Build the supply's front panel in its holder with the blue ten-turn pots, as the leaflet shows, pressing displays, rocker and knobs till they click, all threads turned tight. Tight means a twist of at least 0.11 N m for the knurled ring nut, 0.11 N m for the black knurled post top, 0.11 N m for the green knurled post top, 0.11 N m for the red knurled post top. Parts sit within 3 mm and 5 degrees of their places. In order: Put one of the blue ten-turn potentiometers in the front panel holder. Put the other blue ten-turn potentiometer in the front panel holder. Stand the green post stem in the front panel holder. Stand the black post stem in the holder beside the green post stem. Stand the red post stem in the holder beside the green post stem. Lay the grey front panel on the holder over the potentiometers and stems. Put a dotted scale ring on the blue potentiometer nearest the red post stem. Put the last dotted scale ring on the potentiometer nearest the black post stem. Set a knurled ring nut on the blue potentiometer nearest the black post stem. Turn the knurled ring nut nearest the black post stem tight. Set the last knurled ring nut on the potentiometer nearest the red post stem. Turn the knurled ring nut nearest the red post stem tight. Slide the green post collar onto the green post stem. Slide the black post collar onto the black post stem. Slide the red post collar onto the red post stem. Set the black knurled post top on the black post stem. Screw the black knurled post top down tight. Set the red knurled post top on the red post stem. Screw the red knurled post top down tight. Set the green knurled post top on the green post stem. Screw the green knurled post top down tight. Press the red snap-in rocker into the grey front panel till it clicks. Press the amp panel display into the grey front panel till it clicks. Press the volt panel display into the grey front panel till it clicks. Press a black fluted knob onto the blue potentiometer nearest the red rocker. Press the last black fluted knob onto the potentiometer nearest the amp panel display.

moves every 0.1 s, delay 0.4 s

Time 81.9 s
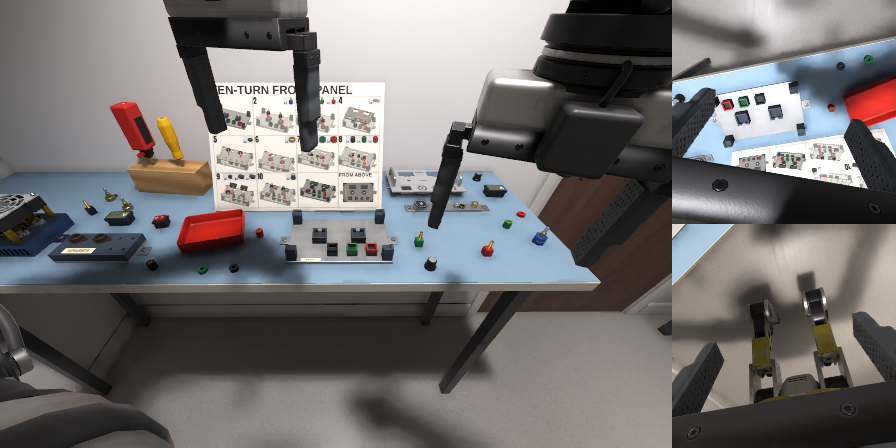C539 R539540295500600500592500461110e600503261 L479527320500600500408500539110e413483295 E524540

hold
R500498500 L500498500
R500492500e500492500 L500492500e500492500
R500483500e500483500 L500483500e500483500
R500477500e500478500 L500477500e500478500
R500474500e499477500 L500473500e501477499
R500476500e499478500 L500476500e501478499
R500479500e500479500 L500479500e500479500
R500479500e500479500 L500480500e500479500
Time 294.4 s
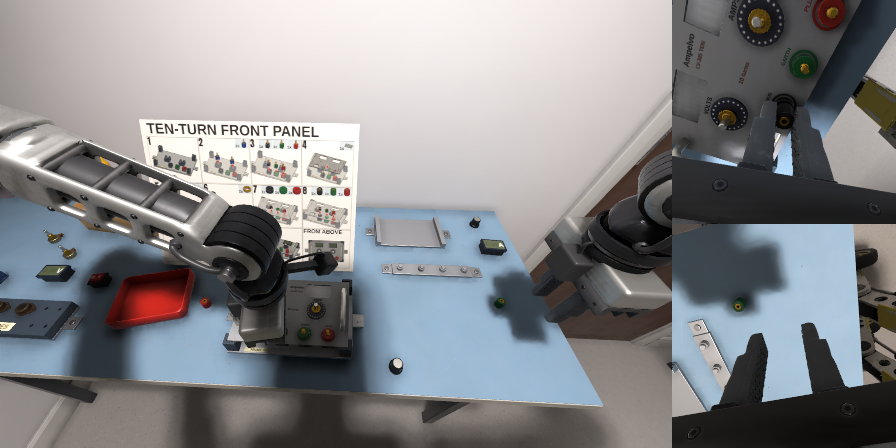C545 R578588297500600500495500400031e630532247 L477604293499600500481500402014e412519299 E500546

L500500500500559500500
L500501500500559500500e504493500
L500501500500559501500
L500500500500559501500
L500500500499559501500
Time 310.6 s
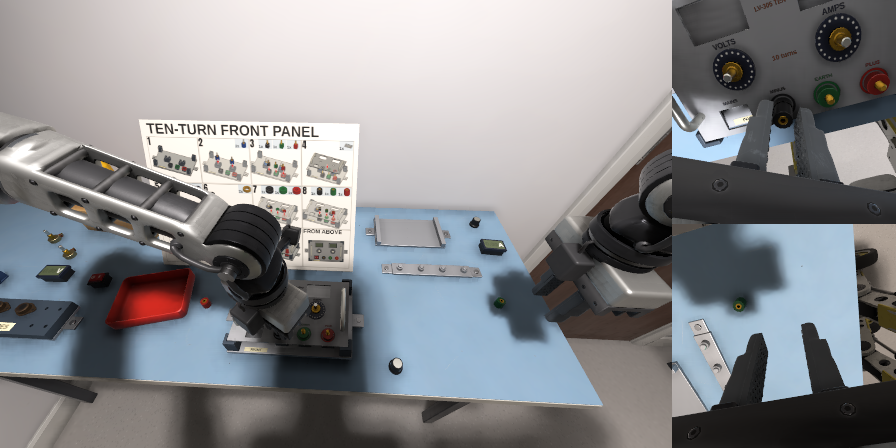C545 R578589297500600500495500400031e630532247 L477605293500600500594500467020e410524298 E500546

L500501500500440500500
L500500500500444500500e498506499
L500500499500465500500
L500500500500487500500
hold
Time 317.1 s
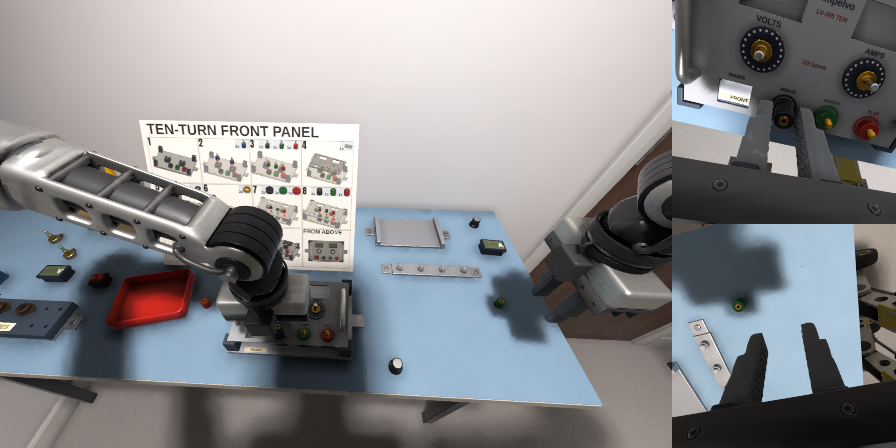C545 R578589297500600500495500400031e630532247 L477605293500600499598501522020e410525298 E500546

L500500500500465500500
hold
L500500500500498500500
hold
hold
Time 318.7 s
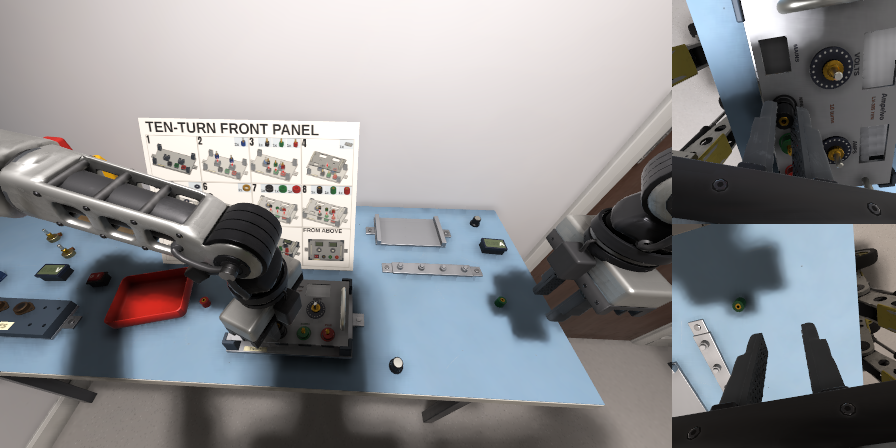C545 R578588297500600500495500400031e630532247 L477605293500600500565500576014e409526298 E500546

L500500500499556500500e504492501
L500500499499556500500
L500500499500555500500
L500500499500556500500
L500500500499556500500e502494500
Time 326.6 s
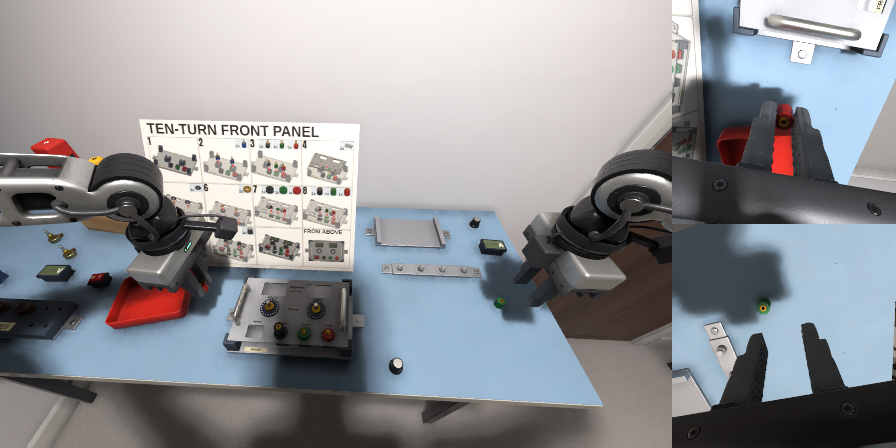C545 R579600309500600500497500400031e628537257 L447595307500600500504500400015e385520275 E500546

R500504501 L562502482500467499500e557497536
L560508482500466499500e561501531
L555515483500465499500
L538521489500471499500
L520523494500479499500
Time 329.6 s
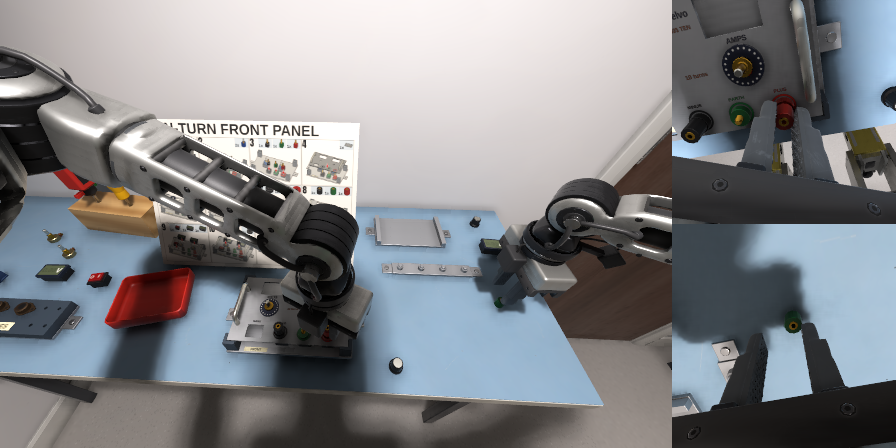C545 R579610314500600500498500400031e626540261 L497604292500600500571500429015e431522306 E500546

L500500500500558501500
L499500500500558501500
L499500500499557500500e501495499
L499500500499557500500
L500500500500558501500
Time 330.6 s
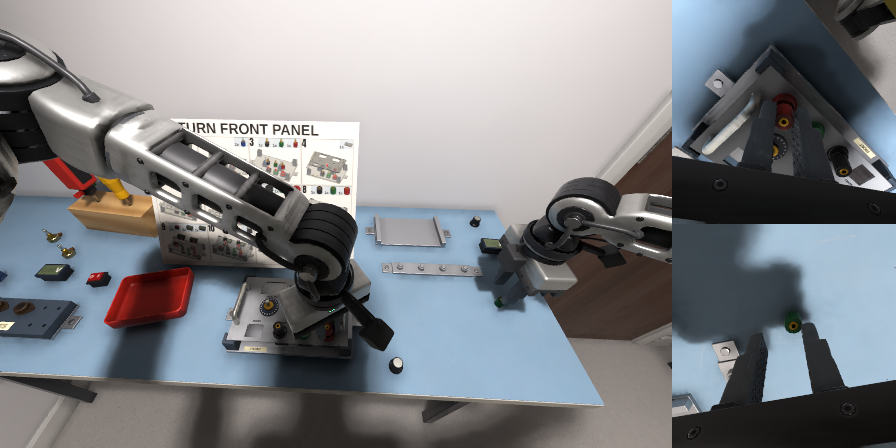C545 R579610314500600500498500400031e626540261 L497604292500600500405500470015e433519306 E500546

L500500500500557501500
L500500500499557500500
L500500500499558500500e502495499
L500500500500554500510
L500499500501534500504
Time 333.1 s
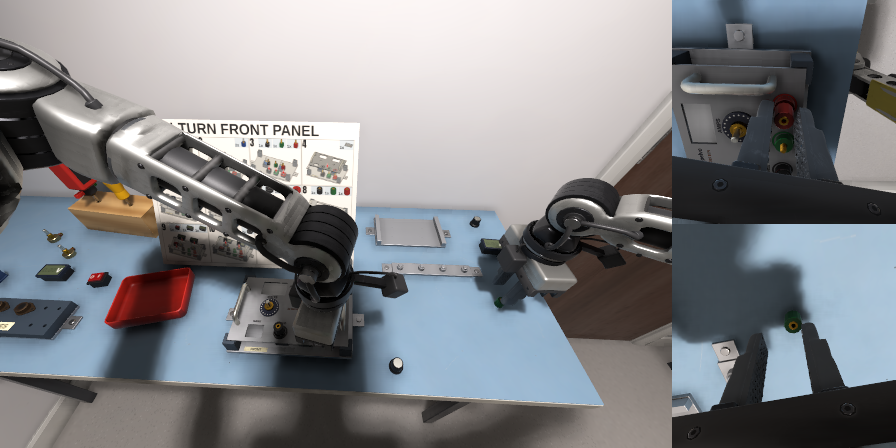C545 R579610314500600500498500400031e626540261 L497604292500600500509500400019e432521306 E500546

L500500500500441500500
L500500500500440500500e499503500
L500501500500440500500
L500500500500440499500
L500500500500440499500
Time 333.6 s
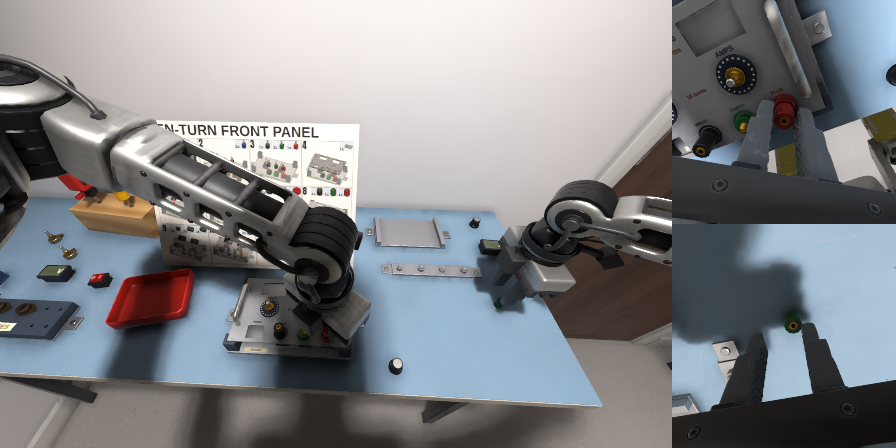C545 R579611314500600500498500400031e626541261 L497604292500600500594500465019e430524306 E500546

L500500500500440500500e501504500
L500500500500444500500
L500500500500465500500
L500500500500487500500
L500500500
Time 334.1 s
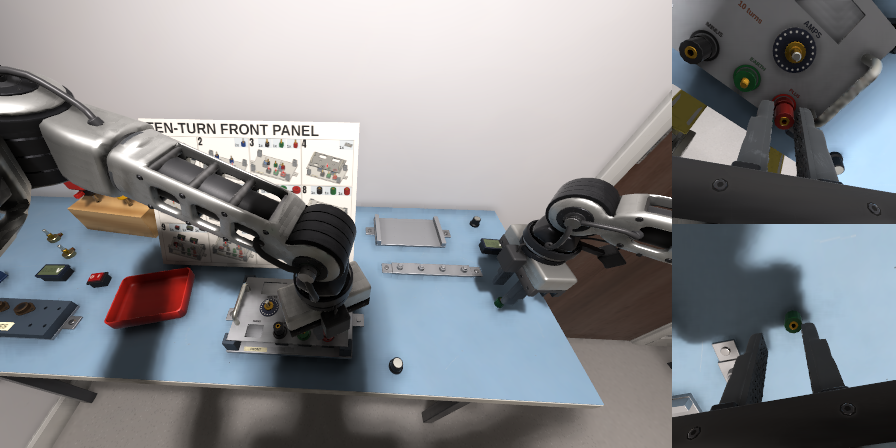C545 R579610314500600501498501400031e626540261 L497604292500600500572500569019e430526306 E500546

hold
L500500500500501500491
L500500500
hold
hold
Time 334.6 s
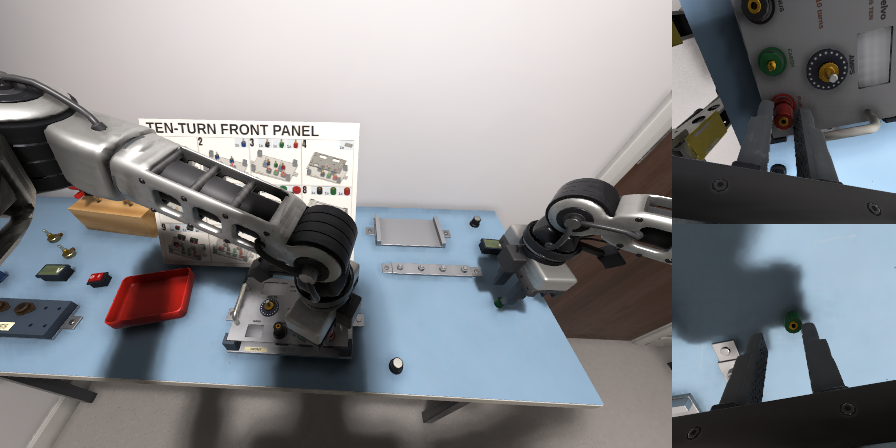C545 R579610314500600500498500400031e626540261 L497604292500600500547499588019e429527306 E500546

L500500500500504500494
L500500500500523500500
L500500500500544500500
L500500500500553501500e504494500
L500500500500555501500
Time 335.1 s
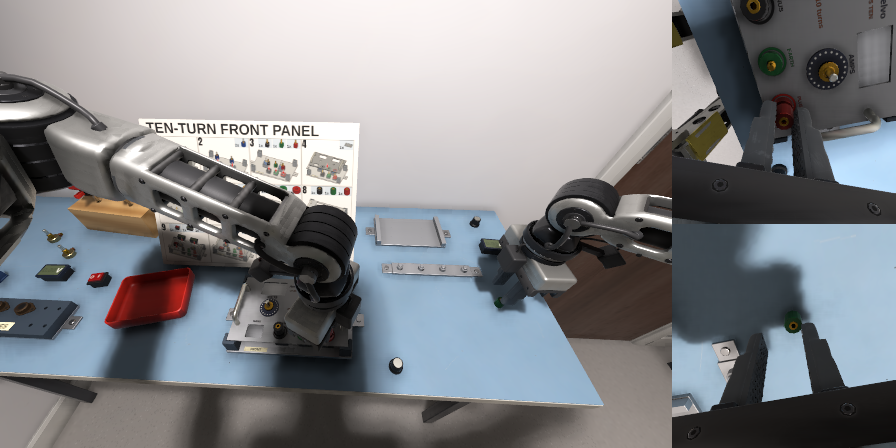C545 R579610314500600500498500400031e626540261 L497604292500600500553499585015e429527306 E500546

L500500500500556500500e502493500
L500500500500556500500
L500500500500556500500
L500500500500556501500
L499500500500555501500
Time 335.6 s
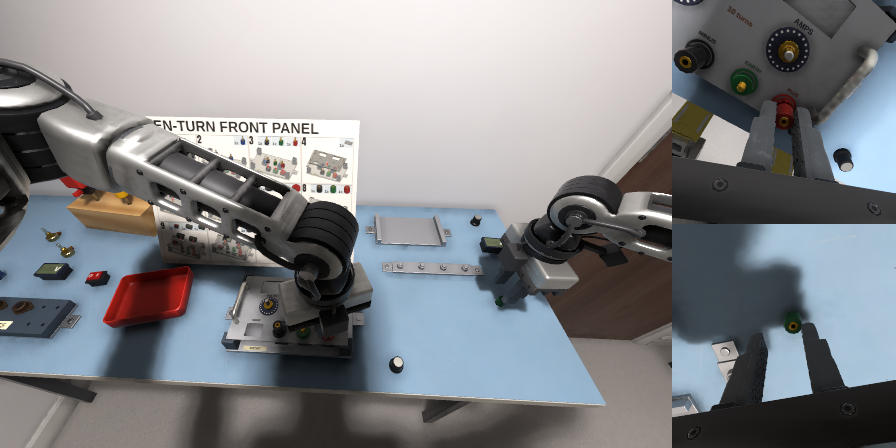C545 R579610314500600501498501400031e626541261 L497604292501600500600499501015e430525306 E500546

L499500500500555500500e503494499
L499500500500556500500
L500500500501556501500
L500500500501556501500
L499500500500556501500
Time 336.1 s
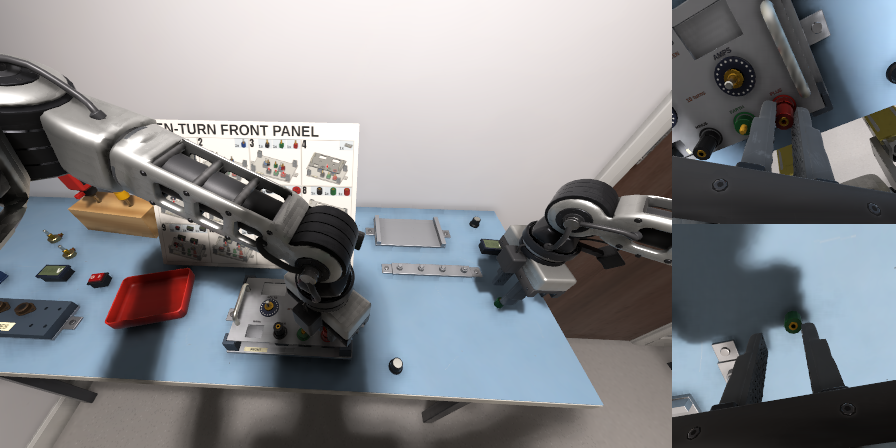C545 R579610314500600500498500400031e626540261 L497603292501600500552500414015e431522306 E500546

L499500501500556500500e500495500
L499500501500555500500
L500500500500555501500
L500500500500556501500
L500500500500556501500
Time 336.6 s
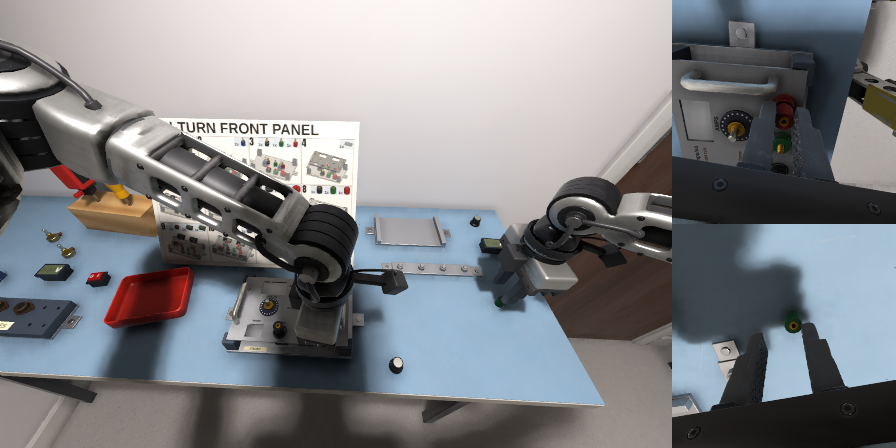C545 R579610314500600500498500400031e626540261 L497604292501600500461500408015e432521306 E500546

L500500500500556500500e503495499
L500500500500556500500
L500500500500556500500
L500500500500556500500
L500500500500555501500
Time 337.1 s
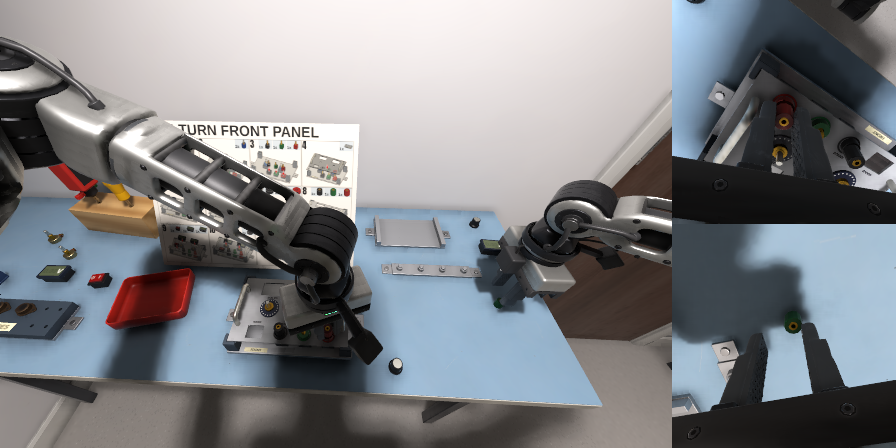C545 R579611314500600500498500400031e626541261 L497604292500600500401500488015e433519306 E500546

L500500500501555501500e503496500
L500500500500556500500
L500500500500556500500
L500500500500552500510
L500500500500533501504e503496500
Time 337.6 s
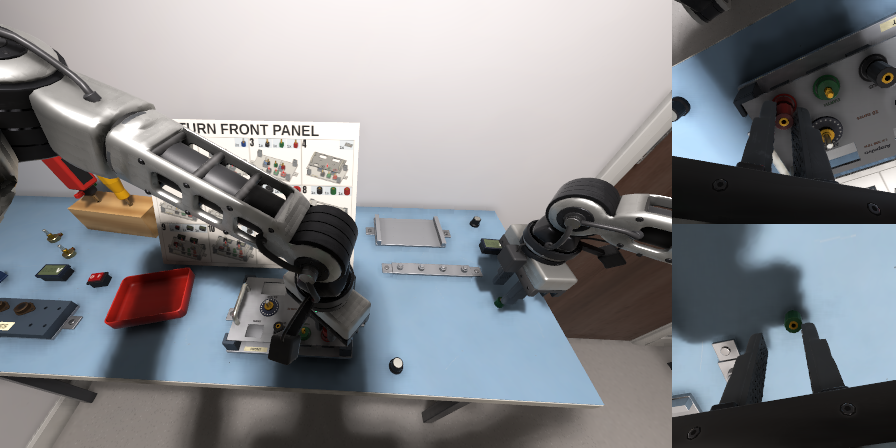C545 R579610314500600500498500400031e626540261 L497604292500600501448500585015e433518306 E500546

L501500500500508501500
L501500500500477500500
L500500500500452500500
L500500500500442500500
L500500500500440500500e499500500
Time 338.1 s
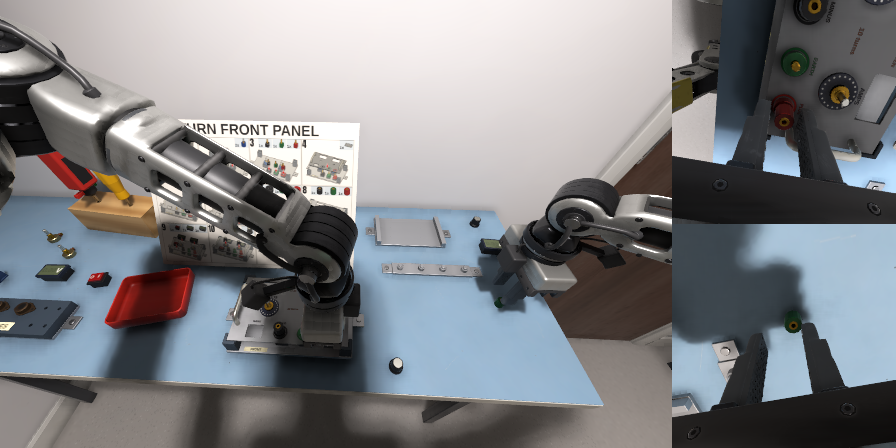C545 R579610314500600500498500400031e626540261 L497604292500600500504500600019e434517306 E500546

L500500500500440500500
L500500500500440500500
L500500500500440500500
L500501500501440500500
L500500500501440500500e500500500
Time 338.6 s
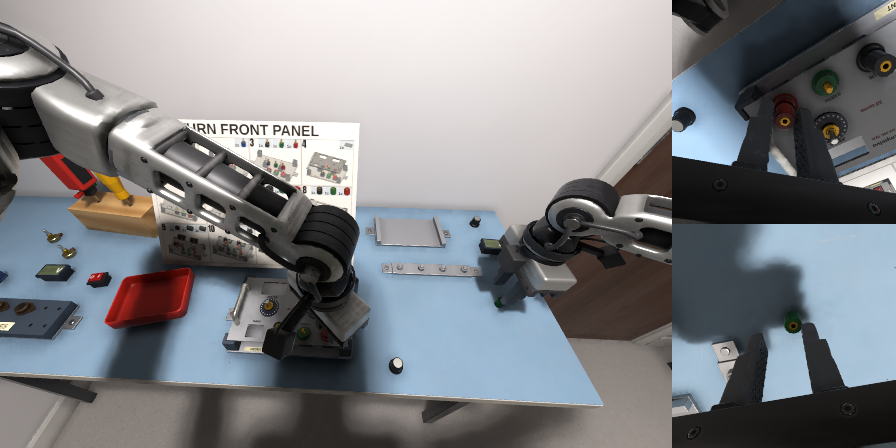C545 R579610314500600500498500400031e626540261 L497604292500600500417500556019e434518306 E500546

L500500500500440499500
L500500500500440499500
L500500500500440500500e500501500
L500500500500440500500
L500500500500440500500
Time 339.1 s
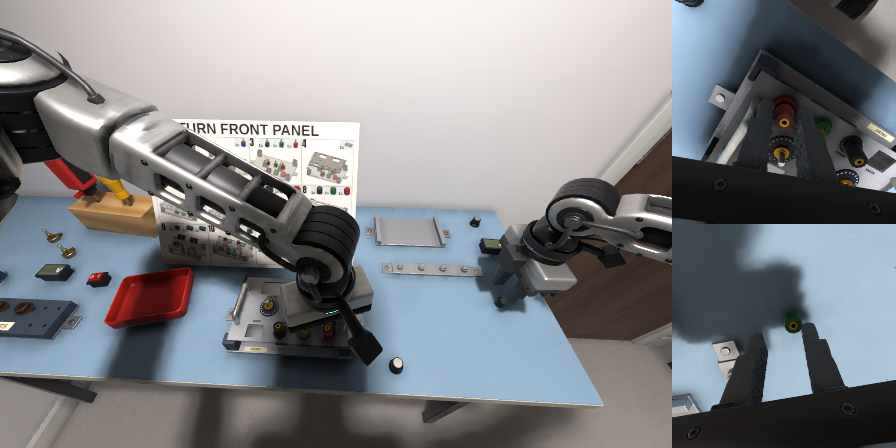C545 R579610314500600500498500400031e626540261 L497604292500600500414500449019e433519306 E500546

L500500500500440500500
L500500500500440500500
L500500500500440500500e500501500
L500500500500440500500
L500500500501440500500
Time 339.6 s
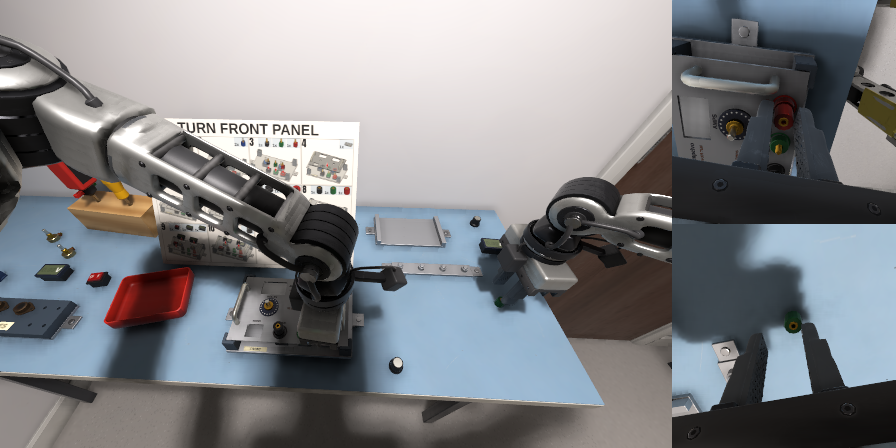C545 R579610314500600500498500400031e626540261 L497604292500600500508500400019e432521306 E500546

L500500500501440500500
L500500500500440500500e500503500
L500500500500440500500
L500500500500440500500
L500500500500440500500
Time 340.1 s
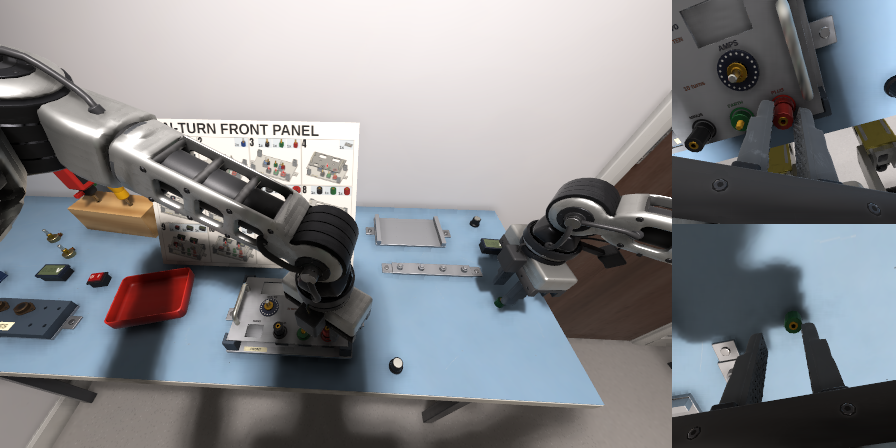C545 R579610314500600500498500400031e626540261 L497604292500600500597500475019e431523306 E500546

L499500500500440500500e498502500
L500500500500444500500
L500500500500465500500
hold
L500500500
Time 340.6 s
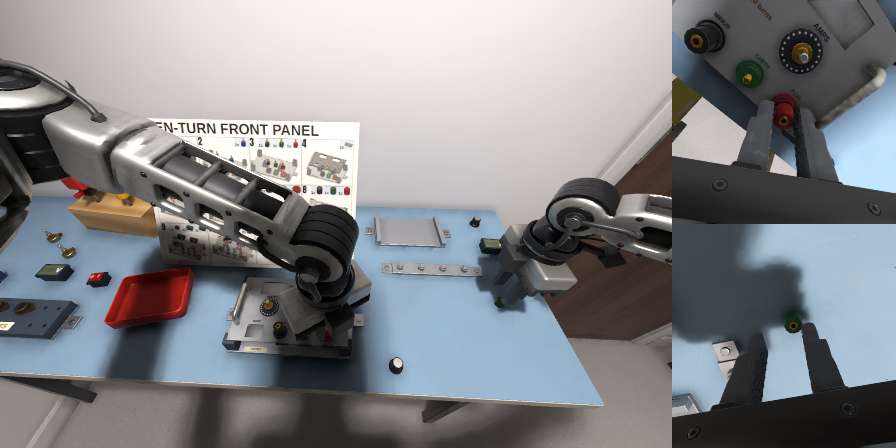C545 R579610314500600500498500400031e626540261 L497604292500600500565500576019e430525306 E500546

L500500500500500500500
hold
L500500500500500500490
hold
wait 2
L500500500500504500500
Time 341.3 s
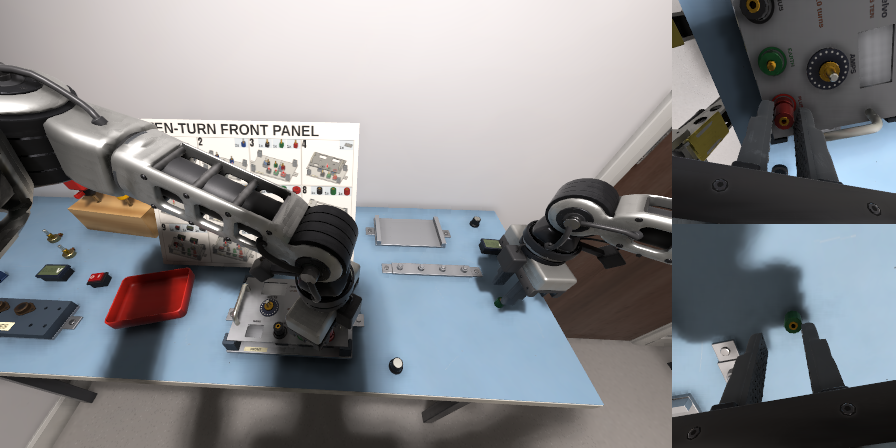C545 R579610314500600500498500400031e626540261 L497604292500600500548500588015e430525306 E500546

L500500500500525500500
L500500500500548500500
L500500500500558500500e502493500
L500500500500559500500
L500500500500560500500
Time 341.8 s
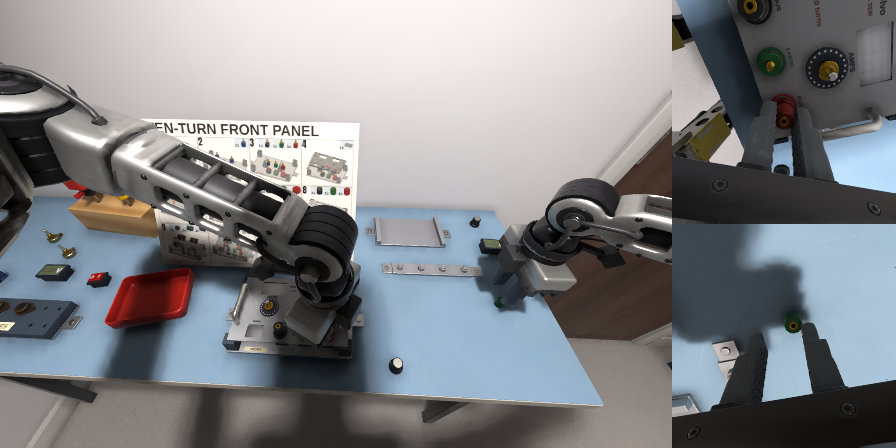C545 R579610314500600500498500400031e626540261 L497604292500600500568500573015e430525306 E500546

L500500500500560500500
L500500500500560500500
L500500500500560500500e502494500
L500500500500560500500
L500500500500560500500
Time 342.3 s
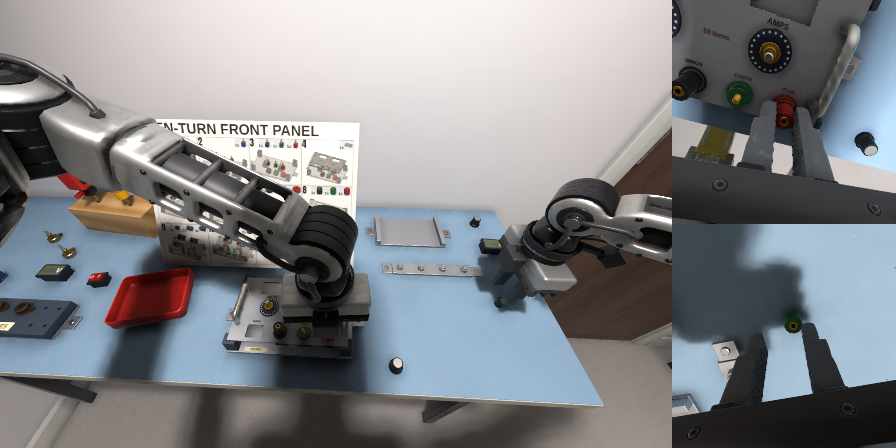C545 R579610314500600500498500400031e626540261 L497604292500600500596500471015e431523306 E500546

L500500500500560500500
L500500500500560500500
L500500500500560500500e504495499
L500500500500560500500
L500500500500560500500
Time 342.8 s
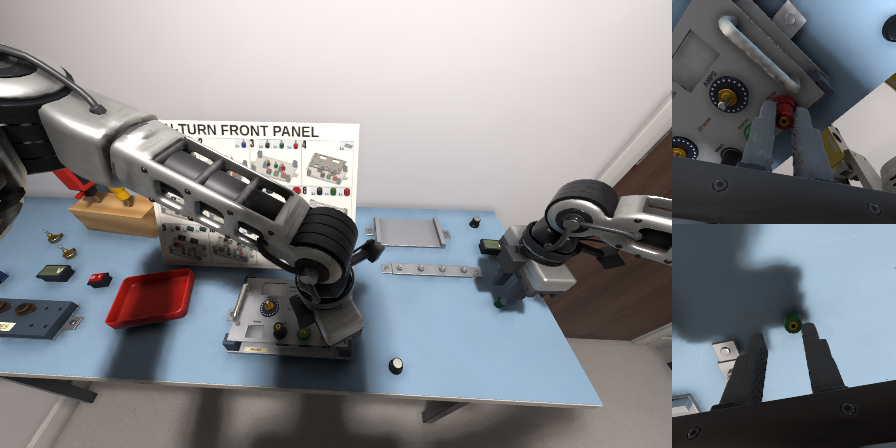C545 R579611314500600500498500400031e626541261 L497605292500600500526500403015e432522306 E500546

L500500500500560500500
L500500500500560500500e502496500
L500500500500559501500
L500500500500559501500
L500500500500560500500
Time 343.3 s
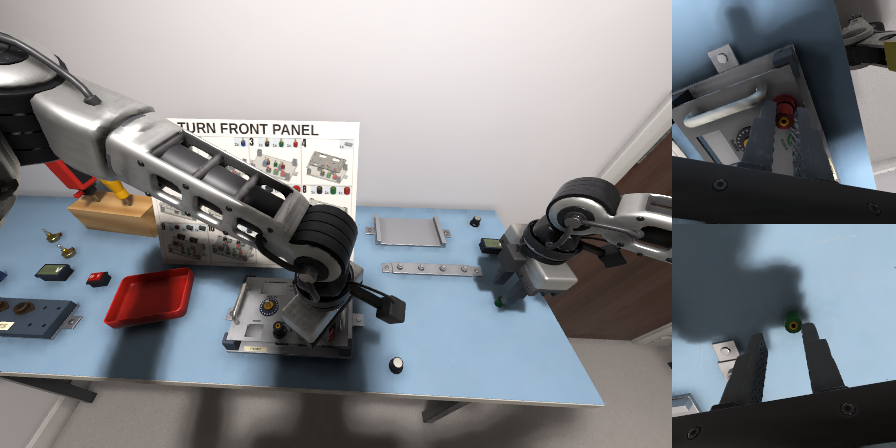C545 R579610314500600501498501400031e626540261 L497604292500600500417500444015e432519306 E500546

L500500500500560500500
L500500500500560500500e504496499
L500500500500560500500
L500500500500560500500
L500501500500560500500
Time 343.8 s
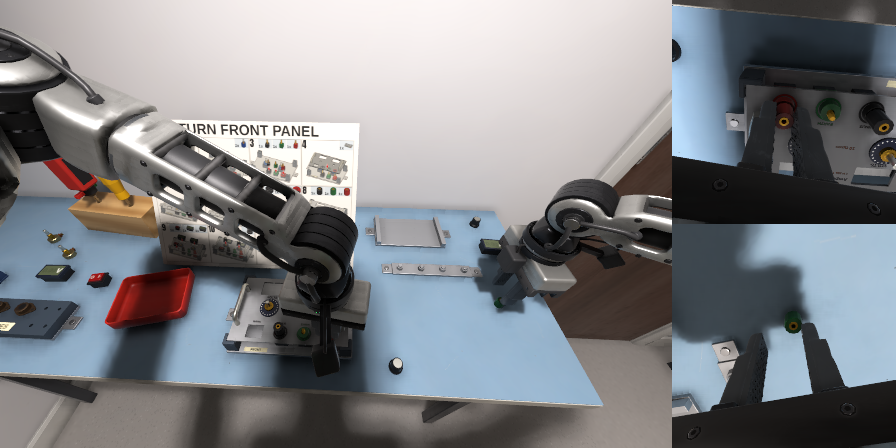C545 R579611314500600500498500400031e626540261 L497605292500600500408500540015e433519306 E500546

L501501500500556500510
L501500500500535500504
L501500500500509500500
L500500500500477500500e501498500
L500500500500452500500
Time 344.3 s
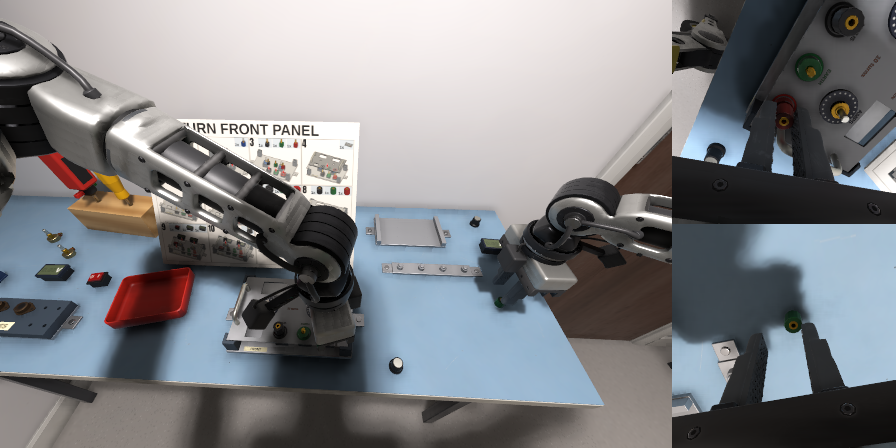C545 R579610314500600501498501400031e626540261 L497604292500600500500500600025e434517306 E500546

L500500500500442500500
L500500500500440500500
L500500500500440500500e500500500
L500500500500440500500
L500500500500440500500
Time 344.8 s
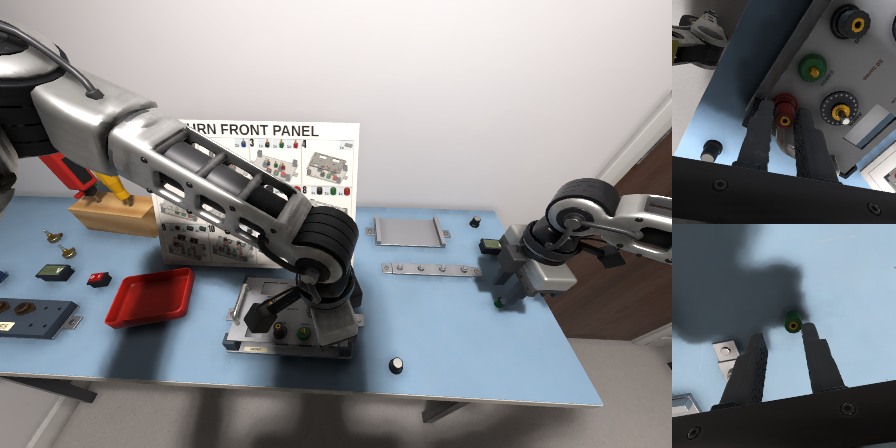C545 R579610314500600500498500400031e626540261 L498605292500600500440500580019e434518306 E500546

L499500500500440500500
L499500500500440500500
L500500500500440500500e500501500
L501500500500440500500
L500500500501440500500
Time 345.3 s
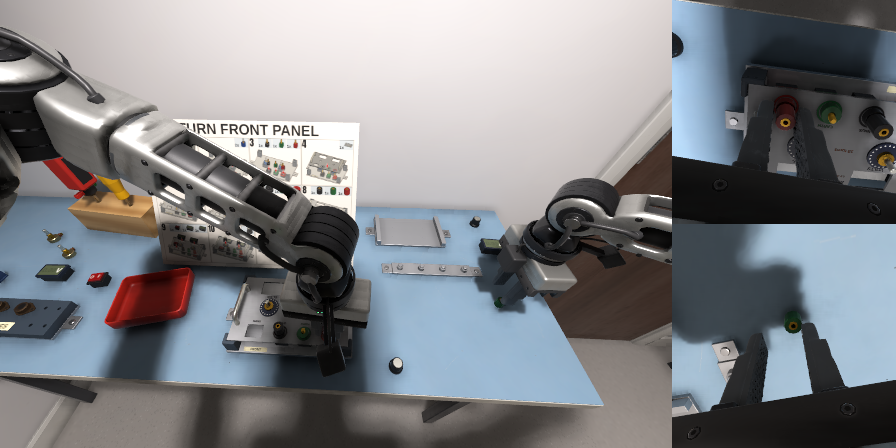C545 R579610314500600500498500400031e626540261 L497604292500600500402500480019e433519306 E500546

L500500500501440500500
L500500500500440499500e498501500
L500501500500440499500
L500500500500440500500
L500500500500440500500
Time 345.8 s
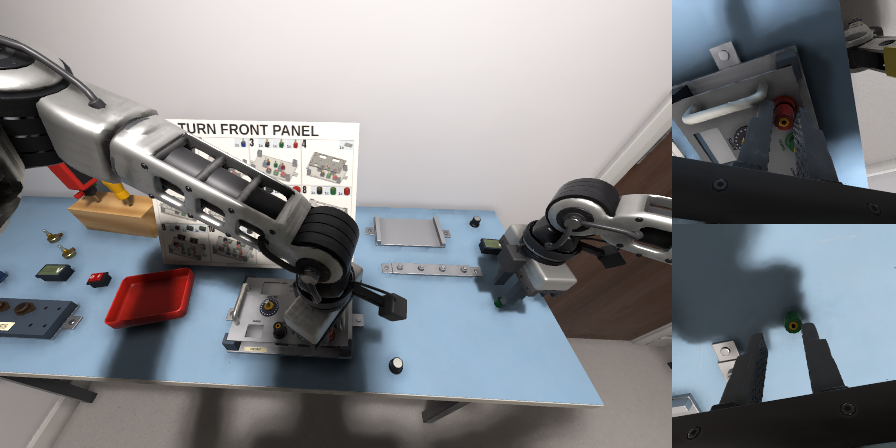C545 R579610314500600500498500400031e626540261 L498604292500600500476500403019e433521306 E500546

L500500500500440500500
L500500500500440500500e499502500
L500500500500440500500
L500500500500441500500
L500500500500440500500
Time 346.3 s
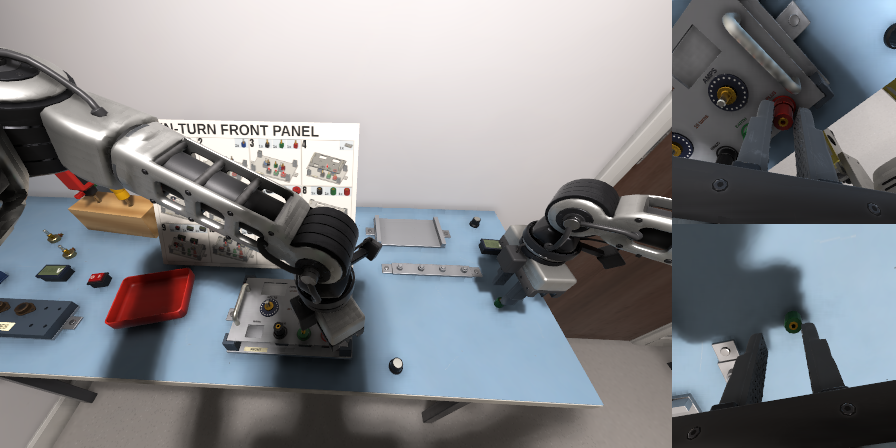C545 R579610314500600500498500400031e626540261 L497605292500600500577500436019e431523306 E500546

L500500500500440500500e500504500
L500500500500440500500
L500500500501440500500
L500500500501444500500
L500500500500465500500e500501500
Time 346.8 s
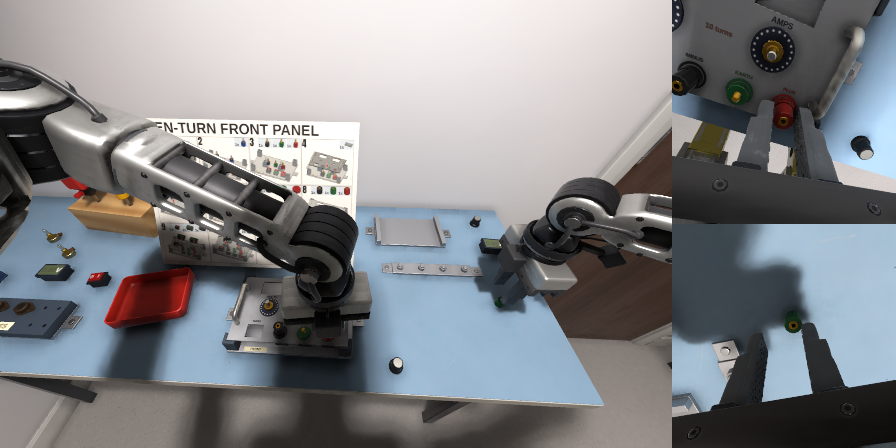C545 R579610314500600501498501400031e626540261 L497604292500600500595500531019e431525306 E500546

hold
hold
L500501500500500500500
hold
hold
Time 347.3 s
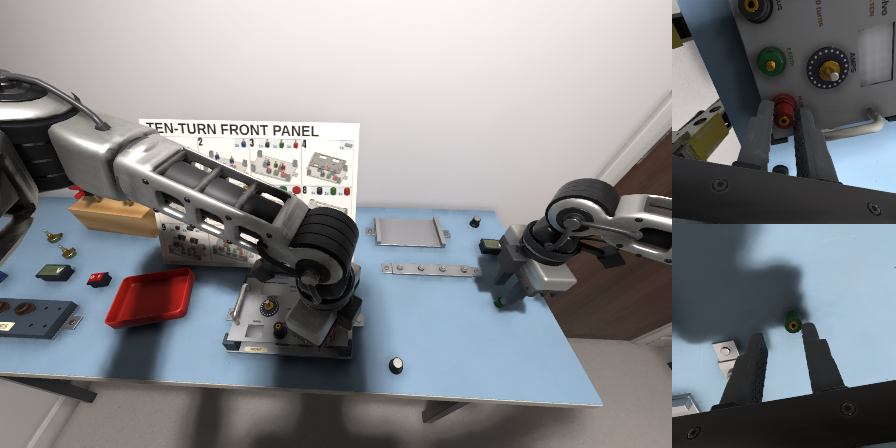C545 R579611314500600500498500400031e626540261 L498605292500600500547500588019e430527306 E500546

L500500499500500500491
hold
hold
hold
L500500500500504500495
L500500500500523500500
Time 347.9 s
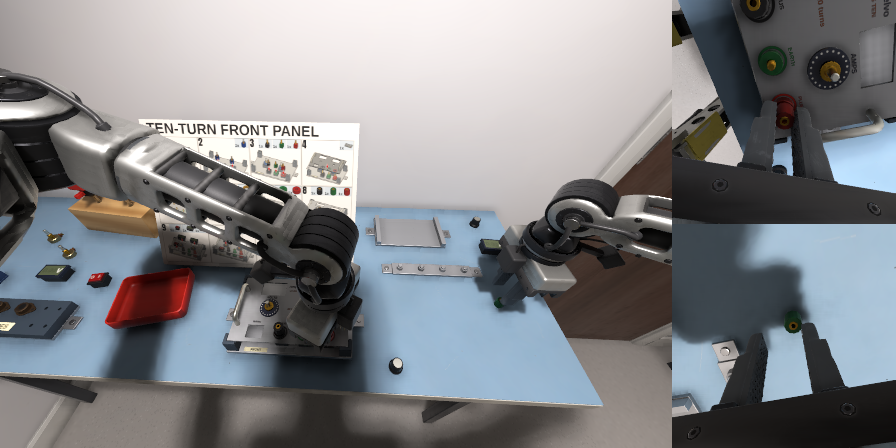C545 R579611314500600500498500400031e626540261 L498605292500600500547500588014e430527306 E500546

L500500500500544500500
L500500500500554500500
L500500500500556501500
L500500500500556501500e504493500
L500499500500555500500
L500499501500555500500
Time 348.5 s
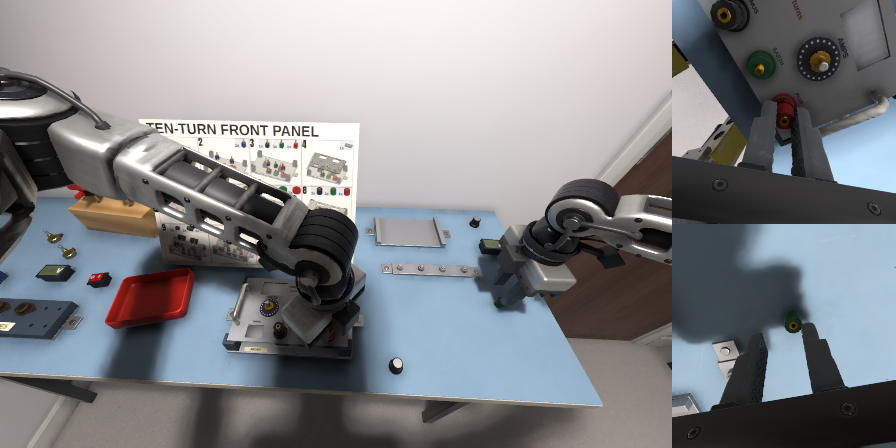C545 R579610314500600500498500400031e626540261 L497605292500600500580500560014e430526306 E500546

L500499501500556500500e501494500
L500499501500556500500
L501499501500556500500
L501499500500556500500
L501499500501556500500e502494500
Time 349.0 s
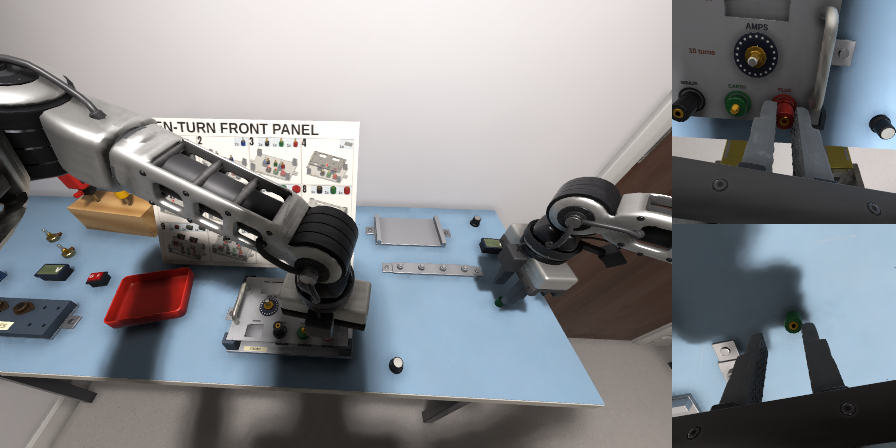C545 R579610314500600501498501400031e626540261 L497604292500600500592500461014e431523306 E500546

L501499500501556499500
L501499500500556500500
L501499500500555500500
L501499500500555500500e500495500
L501499500499556499500
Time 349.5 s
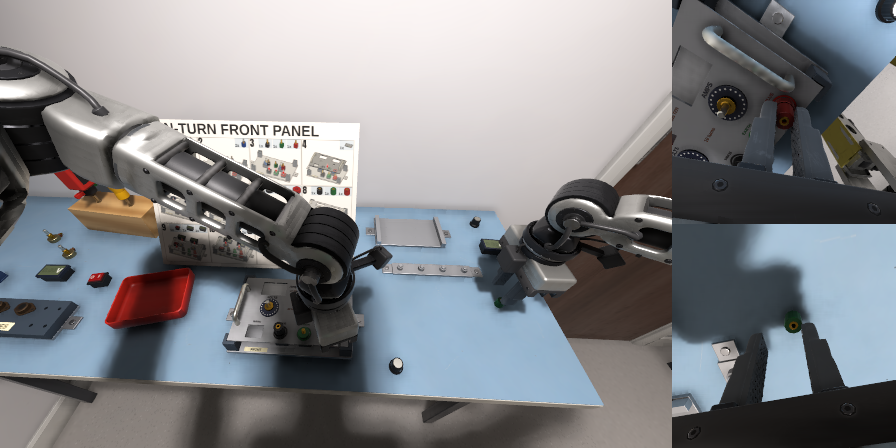C545 R579610314500600500498500400031e626540261 L497605292499600500512500401014e432521306 E500546

L501499500499556500500
L501499500500556500500
L501499500500556500500e503495499
L501499499500556500500
L501499499500555500500
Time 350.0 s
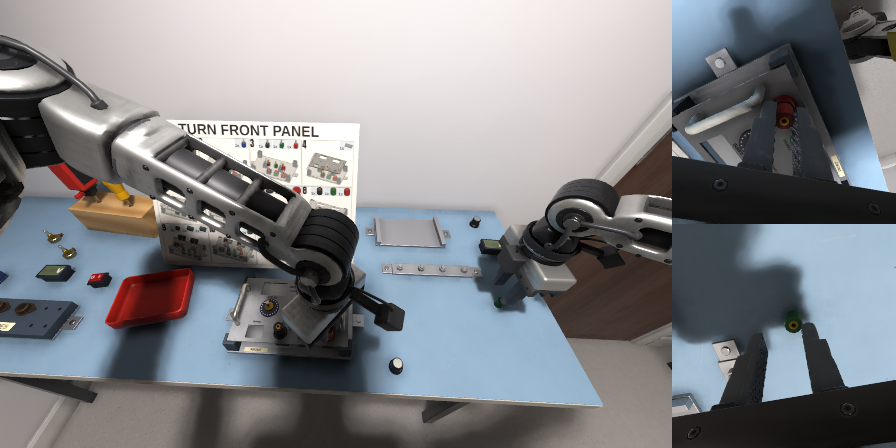C545 R579611314500600500498500400031e626540261 L497605292500600500414500448014e433520306 E500546

L500499499499555500500
L500499500499556500500e499496500
L500499500499556500500
L500500500500556500500
L500500499500556500500
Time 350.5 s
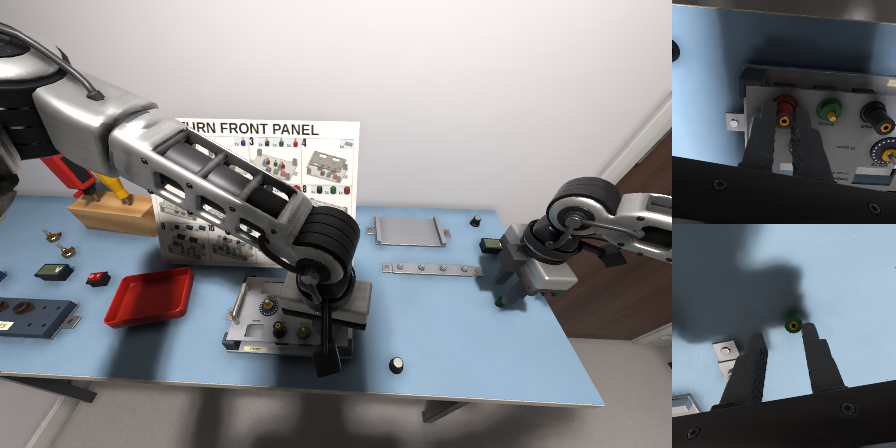C545 R579610314500600500498500400031e626540261 L497604292499600501408499538014e434518306 E500546

L500500500500552500510
L500499500500532500505e502495499
L499499500500507500500
L499500499500477500500
L499500500499453500500
